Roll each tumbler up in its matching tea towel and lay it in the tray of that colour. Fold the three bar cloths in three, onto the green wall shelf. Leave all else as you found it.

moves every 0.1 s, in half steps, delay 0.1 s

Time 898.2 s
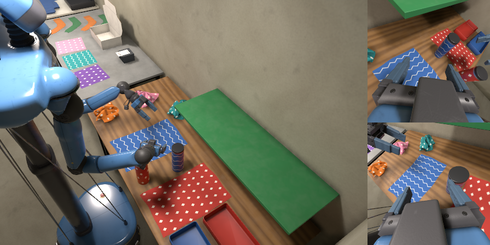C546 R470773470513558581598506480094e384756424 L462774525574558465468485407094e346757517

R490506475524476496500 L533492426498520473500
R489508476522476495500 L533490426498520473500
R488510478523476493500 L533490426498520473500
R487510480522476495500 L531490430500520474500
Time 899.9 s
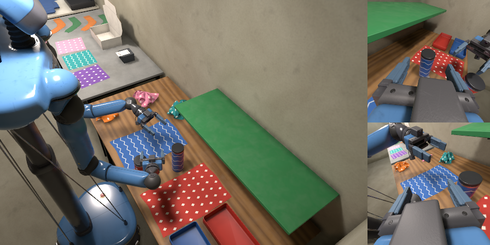C546 R466780461488531594599500512094e395760425 L474774498577531445442500419094e350760517

R500550500e500542500 L500550500e500542500
R500548500e500542500 L500548500e500542500
R498556499e497542501 L500544500e500542500
R504502500500500500500e500506500 L504502500e500506500
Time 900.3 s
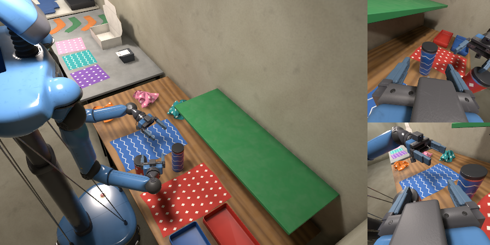C546 R466787461488528595599502512094e397769425 L474784498577531444442500419094e350769517

R511502502498500496500 L512486500
R513506501498500489500
hold
hold
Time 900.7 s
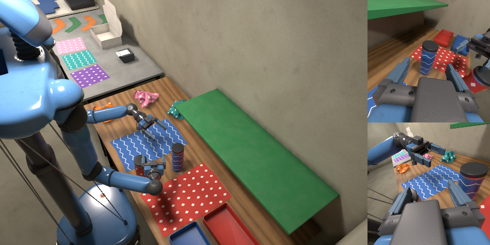C546 R467787461486525596599506512094e397770425 L475785498577532445442500419094e350769517

R494500501 L499496502
R497494501495500492500 L526490507500490500500
R500488500494500491500 L557482515500480500500
R502484501492500490500 L570478517500478500500
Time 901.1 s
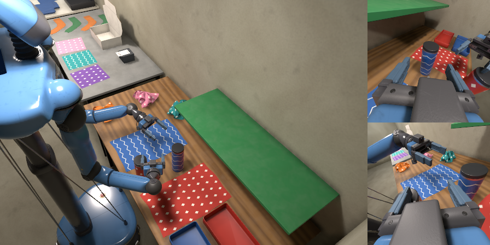C546 R466786461487528595599503512094e397770425 L476783499579531447444500417094e352769517

R500482500494500491500 L563478517500480500500
L534486510499488497500
L508494505
R497498501 L497498501500498500500
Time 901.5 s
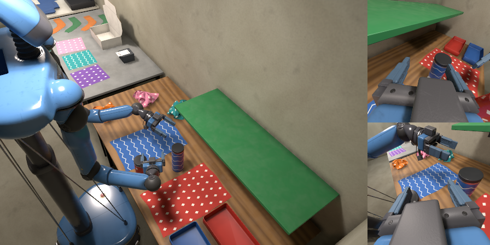C546 R466783461489532594599498512094e395770425 L489779501585531458456500410094e359768517

hold
hold
hold
hold
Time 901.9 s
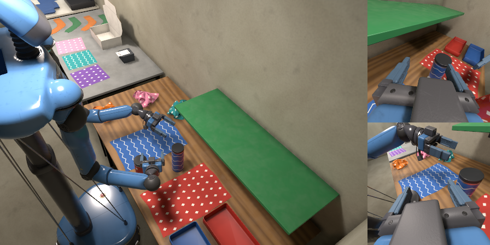C546 R466783461489532594599498512094e395770425 L489779502586530459456500410094e359768517

R500500500 L500500500
R500500500
hold
hold
B496500500
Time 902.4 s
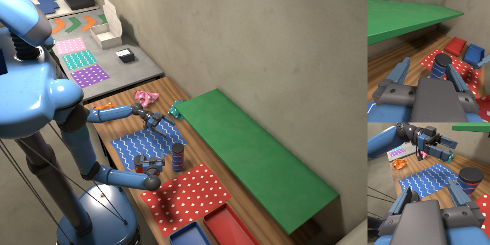C546 R466783461489532594599498512094e395770425 L489779502586530459456500410094e359768517

B483500500
B468500500
B458500500
B459500500
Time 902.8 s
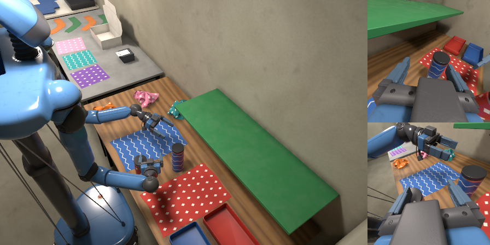C546 R462784458489532594599499512094e390770421 L485781499585531458456499410094e354768513

B469500500
R503500502498500499500 B487500500
hold
hold
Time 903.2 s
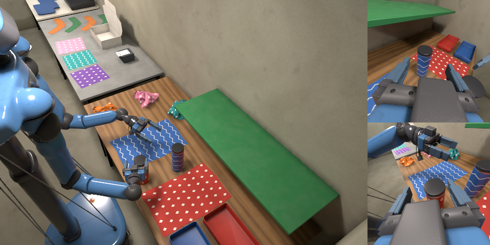C546 R446782448490532594599496512094e378770414 L469777489586530459456501410094e342768506

R513508509
hold
hold
hold
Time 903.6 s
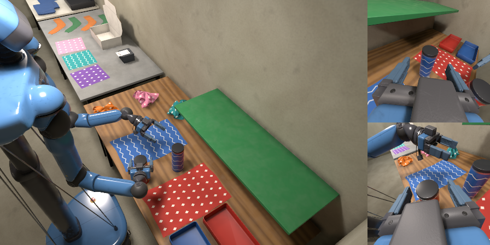C546 R452784452489533594599498512094e379770415 L475780492586531458456500410094e343768507

hold
hold
hold
R503502502 B500500500
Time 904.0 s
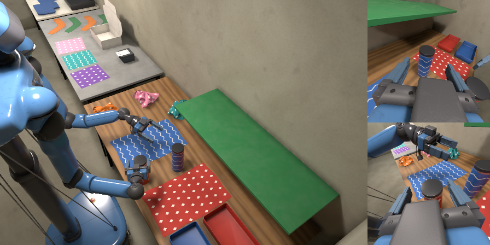C546 R449783450489533594599497512094e379770414 L472779491586530459456500410094e343768507

R497506498e500508500 L497506498e500508500
R495518497e500522500 L495518497e500522500
R497534498e500536500 L497534498e500536500
R502546501e500542500 L502546501e500542500
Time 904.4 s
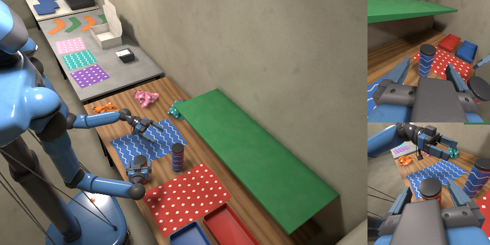C546 R449785450489533594599497512094e379772414 L472782491586531459456500410094e343770507

R503554502e500542500 L503554502e498542499
R502548501e500540500 L502548501e498540499
R500542500e500540500 L498542499e500540500
R498536499e500540500 L497536498e500540500
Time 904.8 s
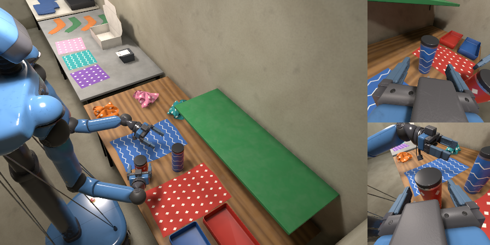C546 R450796450489533594599498512094e379781414 L472793491586531459456500410094e342779506

R498536499e500540500 L498538499e500540500
R498538499e500540500 L500538500e500540500
R500540500e500540500 L502538501e500540500
R500536500e500540500 L500536500e500540500
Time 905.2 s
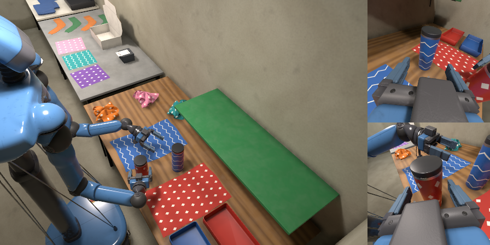C546 R449805450489533594599497512094e379790414 L472801491586530459456500410094e342788506

R500526500e500540500 L500526500e500540500
hold
hold
hold
